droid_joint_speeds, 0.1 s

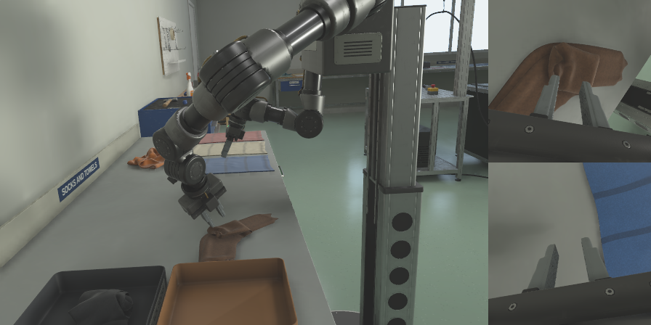R joints 0 -8 12 115 68 -88 -83, 419 -346 924, 42 0 -91, 3 -100 1, 32. L joints 62 38 -104 82 -48 15 77, 426 208 890, -25 -49 -84, -75 -44 49, 29. Torso joints 939. Base. Camera 338 1214 1321, 0 -96 -27, -100 1 -5

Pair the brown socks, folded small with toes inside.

[0.01, 0.01, -0.02, -0.02, 0.00, 0.01, 0.02, 0.70, -0.11, -0.03, 0.04, 1.11, 0.00, -1.47, 0.79, 0.74, 0.000, 0.000, 0.000, 0.00]
